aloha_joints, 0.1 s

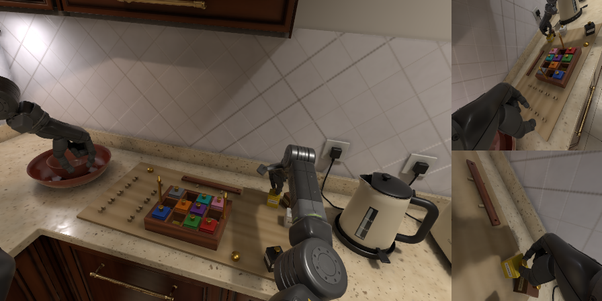R joints 92 22 -64 35 72 -66 -24, 733 -258 80, 9 -15 -98, 87 50 0, 2, tips 15 34 124, 17 57 125, 6 44 72, -10 41 64, -21 40 58. L joints 115 65 -77 107 100 -83 17, 443 261 223, 0 0 -100, -87 50 0, 14, tips 15 -26 124, 15 -68 125, 7 -43 74, -10 -40 66, -22 -39 59. Torso joints 273. Base. Camera 46 -227 588, 85 20 -49, 28 -96 8
[2.013, 1.129, -1.337, 1.867, 1.739, -1.448, 0.295, 0.15, 0.015, -0.026, 0.124, 0.015, -0.068, 0.125, 0.007, -0.043, 0.074, -0.010, -0.040, 0.066, -0.022, -0.039, 0.059, 1.613, 0.382, -1.112, 0.611, 1.265, -1.151, -0.413, 0.02, 0.015, 0.034, 0.124, 0.017, 0.057, 0.125, 0.006, 0.044, 0.072, -0.010, 0.041, 0.064, -0.021, 0.040, 0.058, 0.273, 0.000, 0.000, 0.000]

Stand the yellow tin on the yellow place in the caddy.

[2.013, 1.130, -1.336, 1.869, 1.740, -1.449, 0.296, 0.15, 0.015, -0.026, 0.124, 0.015, -0.067, 0.125, 0.007, -0.043, 0.073, -0.010, -0.040, 0.066, -0.021, -0.039, 0.059, 1.666, 0.363, -1.103, 0.587, 1.261, -1.199, -0.413, 0.00, 0.017, 0.047, 0.120, 0.019, 0.044, 0.121, 0.006, 0.044, 0.069, -0.010, 0.041, 0.061, -0.020, 0.040, 0.056, 0.273, 0.000, 0.000, 0.000]
